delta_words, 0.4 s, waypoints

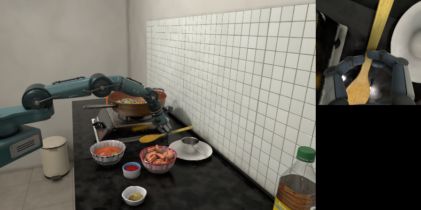R 44 496 1085, 35 92 17, 64 -10 -76, 7, tips 0 -13 108, 10 4 108, -10 12 109. Camera 536, 0 30 95, 100 0 0

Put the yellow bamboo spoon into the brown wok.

R up 12 near 2 close 3t500501499i500500500m500497498
